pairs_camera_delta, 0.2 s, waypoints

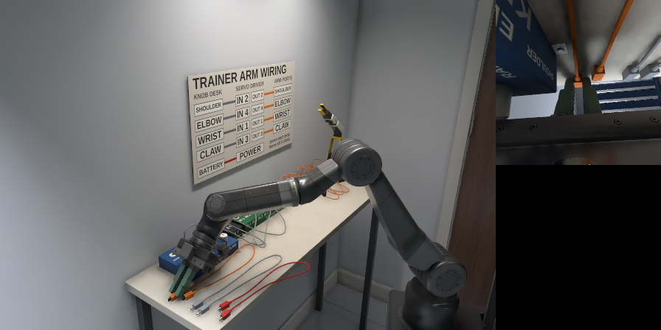R -177 314 976, -45 85 -27, 76 21 -61, 11. Base. Camera 1463, -1 -94 -34

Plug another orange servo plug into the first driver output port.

position x=+5 y=-13 z=+3 rotation rx=+0.4 ry=+0.0 rz=-0.2 grip=-11 | base forward=+0 left=+0 turn_left=+0.0
